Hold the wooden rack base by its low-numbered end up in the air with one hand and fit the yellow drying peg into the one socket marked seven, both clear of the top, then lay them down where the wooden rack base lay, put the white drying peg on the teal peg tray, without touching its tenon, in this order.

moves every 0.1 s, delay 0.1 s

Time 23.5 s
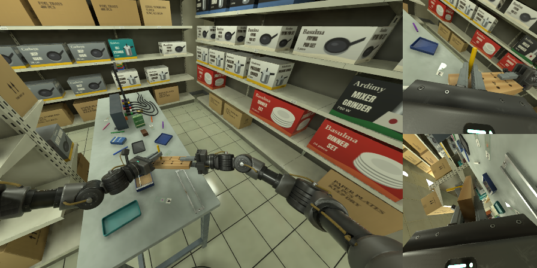C539 R473629357402515514511595471020e587612304 L446624366553518583584474452008e358584285

R500499500500500500500 L500497500
hold
R500501499500500500500
hold
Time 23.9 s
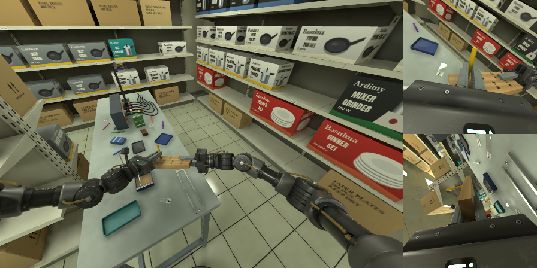C539 R473629357402516514511595471020e587612304 L446623366553519582584475452008e357583285

hold
hold
L500499500500500500520
hold
hold
R501500500
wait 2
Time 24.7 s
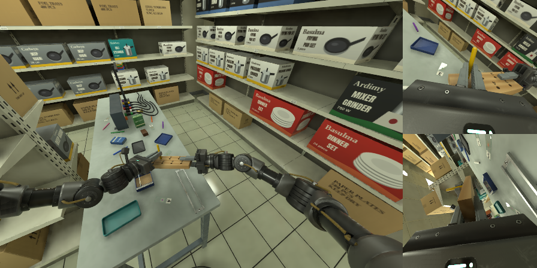C539 R473629357402515514511595471020e587612304 L446623366554519582584475451008e357583285

hold
hold
hold
hold
L499498497
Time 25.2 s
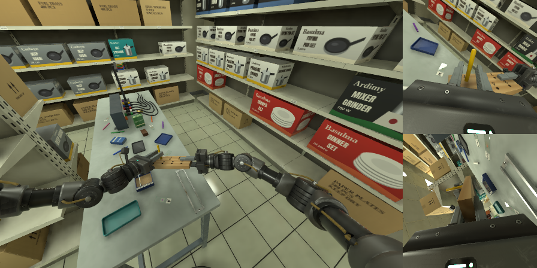C539 R473629357402516514512595471020e587612304 L446623366553519582584475452028e357583285

L496495493
L492490488500500501500
L490486484500500503500e487485487
R499498499501499500500 L491482479499501506509e485479485
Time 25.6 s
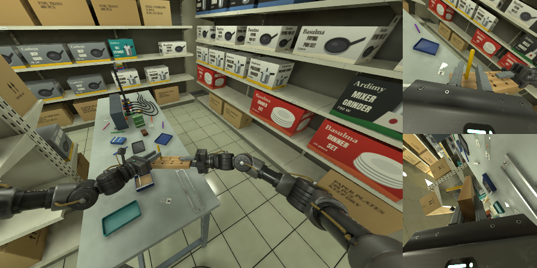C539 R473629357402516514512595471020e587612304 L444620362553520582584476452028e354580281

R498498498504496498500 L494480476498502510500e485475485
R496497498507493496500 L499479476497503514519
R495497497510490495500 L506481479496504517500
R494496497511488496500 L512484483495505519513
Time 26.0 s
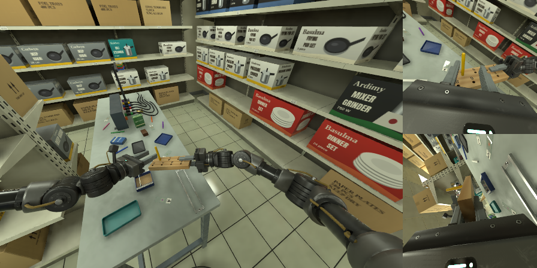C539 R471629357402520507519596481020e586607308 L443612353551532579585489449047e349569277

R493496497512486496500 L516487486494505520500
R493495498513486497500 L519490490494506520510
R494494498513485498500 L520493493494507519500
R494495497512485499500 L520495495494507519510
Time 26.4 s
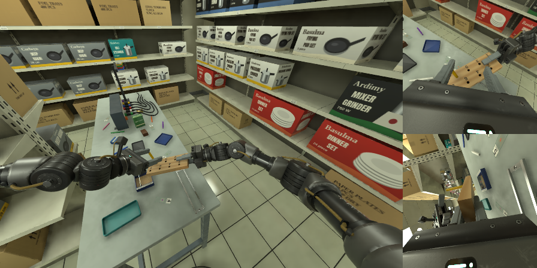C539 R468627355404526489526597506020e580597315 L451607348546553571580510441074e354555288

R494494497512485500500 L521496496494508520500e545442549
R494495496512485501500 L522498498493508520509e551441545
R494494496512485503500 L522499500493509519500e556447539
R494495496511485504500 L522502501493509518509
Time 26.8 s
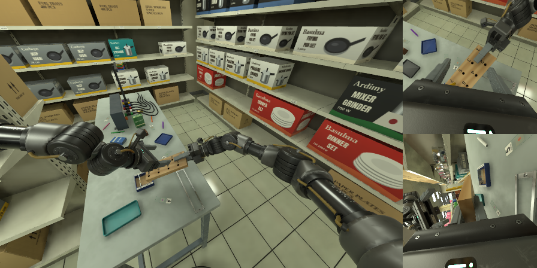C539 R466625354407528475521595525020e571588321 L458606347539568562569523432086e372534305

R494495497509486504500 L522504501492509518500
R495495498508488504500 L522509503492510517507
R496496498506492503500 L521514505492511516500
R498497499504495502500 L516520508494509513500
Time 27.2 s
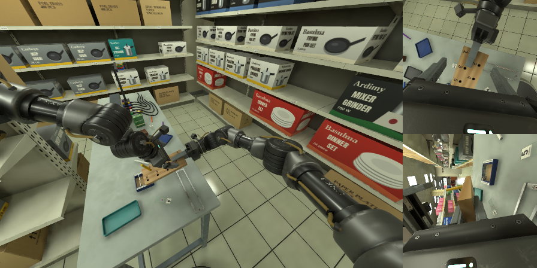C539 R464623353411527462512592538020e561581324 L467610348529582550552530420102e392524314

L510524510496505507500
L505525510
L502521508e505515507
L501516506
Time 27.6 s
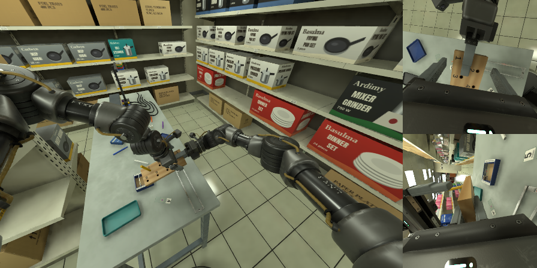C539 R464623353412527461510591540020e560580323 L470620353525585545546531417102e398530319

L501511505
L501507502500500500460
L500503501501500500460
L500500500501500500460
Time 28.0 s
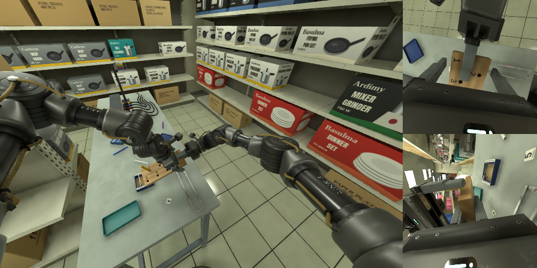C539 R464623353412527461510591540020e560580324 L470623354525585546546531417089e398533320

L500500500500500500460
L501499499500500500490
L501499499500500500490
L501499499500500500490
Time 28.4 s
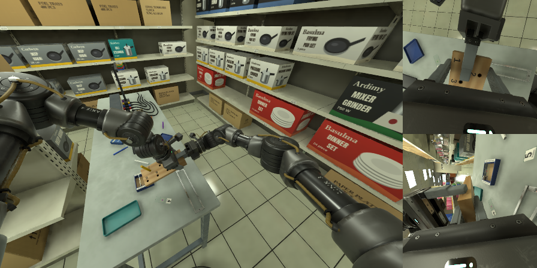C539 R464623353412527461510591540020e560580324 L470623354525585546546531417080e399533320

hold
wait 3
R500500500500500501526
hold
hold
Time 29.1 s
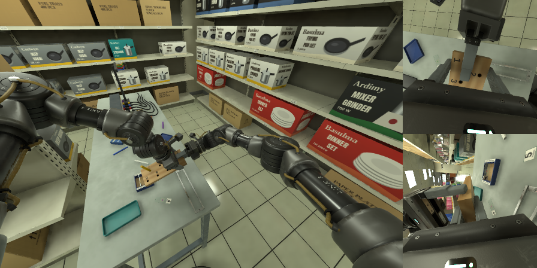C539 R464623353412527461510591540028e560580324 L470623354525585546546531417080e399533320

hold
hold
hold
R506498502
R515495506
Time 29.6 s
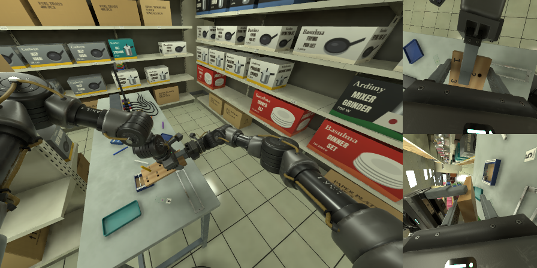C539 R464623353412526461509591540046e560580324 L470623354526585546546531417080e398533320

R527491512
R538488517
R544487519 L494501501499498500500
R545486520 L484504503497494499500
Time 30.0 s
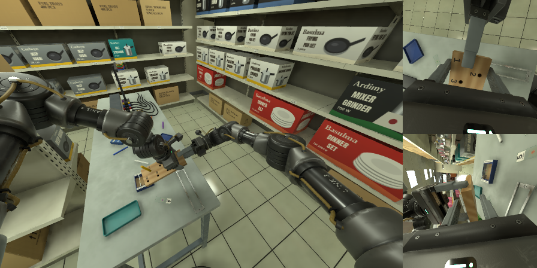C539 R478619359412526461509591540046e567576325 L470623354526585546547530417080e398533320

R538489517 L471508506494489498500
R528491513 L459510509492485497500
R517495507 L451511511491483496500e469506485
L449510511492482496500e470506484
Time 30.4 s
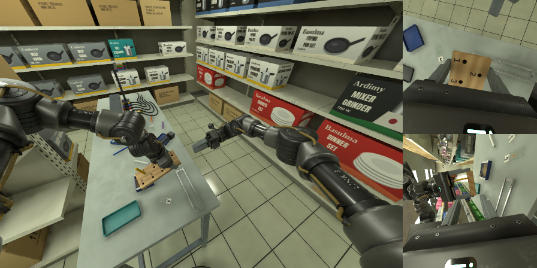C539 R491615365412526461509591540046e572571325 L455627357521589541563520425080e387537315

L449508511492481497500e473504484
L449508511492480497500e476505485
L449508511492480497500e479505486
L449508511492480497500
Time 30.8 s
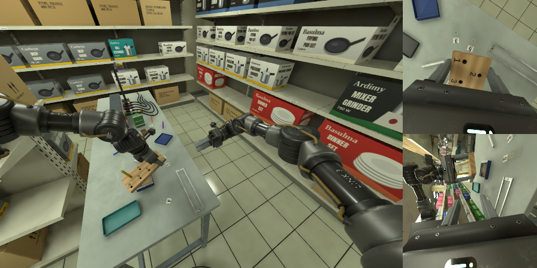C539 R491615365412526461509591540046e572571325 L437631362516592537580510441080e376539309

L449507511492480498500
L449507511493480499500
L449508511493480499500e491504493
L449509511494480499500e493505495
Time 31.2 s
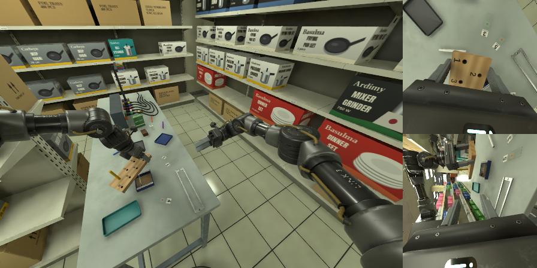C539 R491615365412526461509591540046e572571325 L416634366509595531594502466080e370542305

L449509512494479499500e496504497
L449510511494479499500
L449512511495479500500
L449515511495479501500
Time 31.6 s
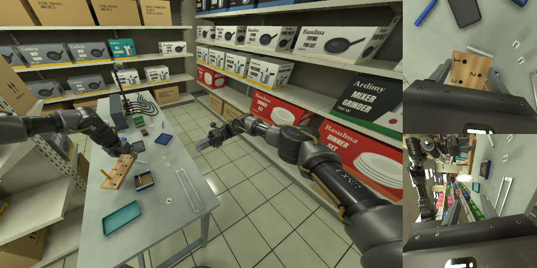C539 R491615365412526461509591540046e572571325 L395638371504597525600498494080e369545304

L451520511495480501500
L454525510496481501500
L464528508497485501500
L476527505498490501500
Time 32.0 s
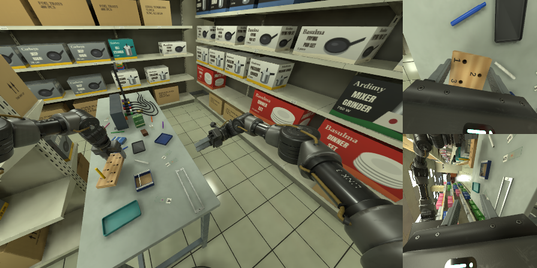C539 R491615365412526461509591540046e572571325 L374649376496598518597499524080e373553308

L487522502499495501500
L495516501500498500500
R501499499 L499509500500499500522
hold
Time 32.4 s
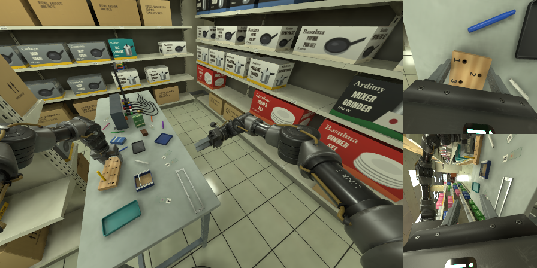C539 R491615365412526461509591540046e572571325 L370656377495598517596500529080e375559310

hold
hold
hold
hold
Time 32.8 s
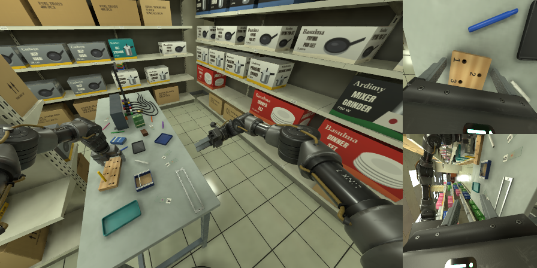C539 R491615365412526461509591540046e572571325 L370657377495598517596500529102e375559310

hold
hold
L501489499
L502476500499502500496
L505462500499506501500
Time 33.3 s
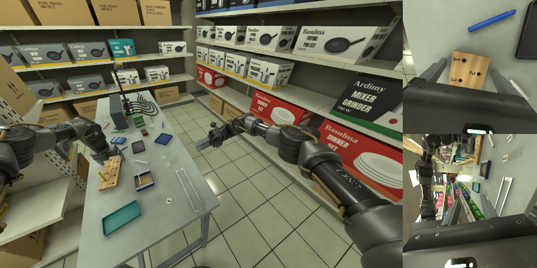C539 R491615365412526461509591540046e572571325 L371652377495598517596500528099e375557309

L509455500498512502492
L514455500497520503500
L519461500496526503492
L522472500496529503500
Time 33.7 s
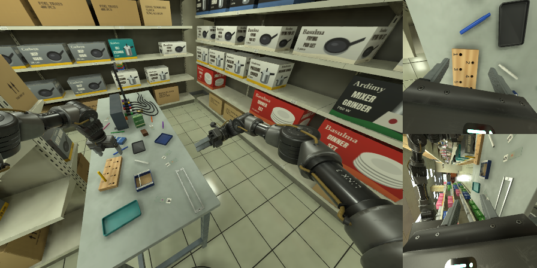C539 R491615365412526461509591540046e572571325 L376635377496599515600504503083e375545309

L523481500496530503492
L523490500496531503500e511493507
L522494500496531503493
L522499500496531503500e511502508
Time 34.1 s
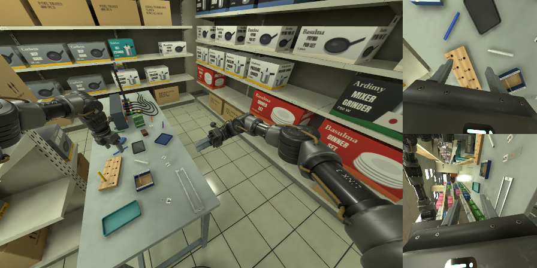C539 R491615365412526461509591540046e572571325 L385630377497599511592507460068e379541311

L523501501497531503493e512500508
R500500500 L522505500497530502500
L522507500497531502492
L521510500497531501500e513506509
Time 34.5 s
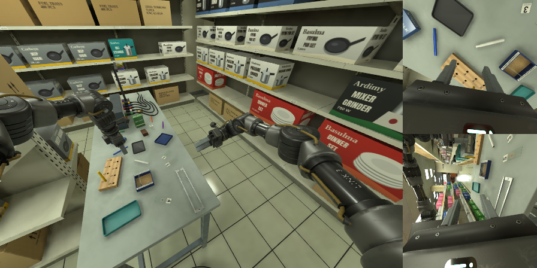C539 R491615365412526461509591540046e572571325 L395632377498600508561507421053e384541315

L521512501497531501493e513509509
L521515500497530501500
L521516500497530501494e514512509
L520519500497531501500e515512509
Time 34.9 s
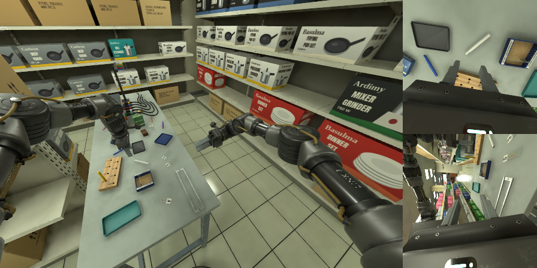C539 R491615365412526461509591540046e572571325 L403637377499600504527504404040e390545319

L519522501497531500495e518513510
L517526500498529500500e515517508
L515528500498527500500e514521508
L510526500499521500500e511518506
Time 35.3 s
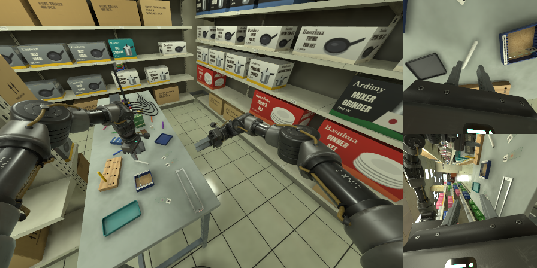C539 R491615365412526461509591540046e572571325 L409647378500600501486501401035e397552322

L506520500499514500500
L502511500
L501505499500502500500
hold
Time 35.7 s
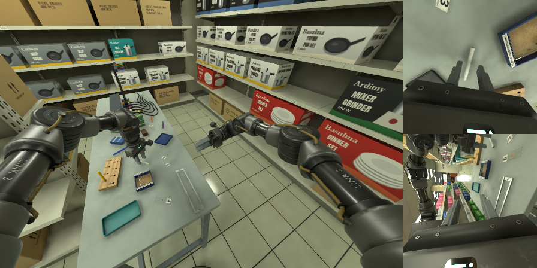C539 R491615365412526461509591540046e572571325 L411653378500600500473500404035e400555323

hold
hold
L501505501
L501510502
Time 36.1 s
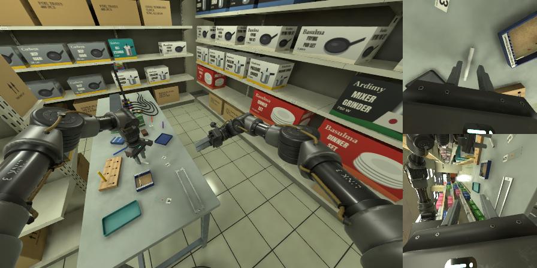C539 R491615365412526461509591540046e572571325 L411654378500600500473500404035e400556323

L501512501
L500510500
L500506500
hold
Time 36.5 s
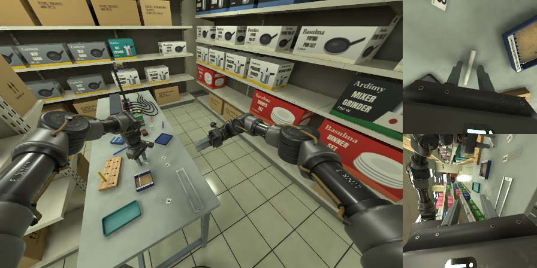C539 R491615365412526461509591540046e572571325 L411658378500600500473500404035e401559324

hold
L501500500500500500465
hold
L500500500
hold
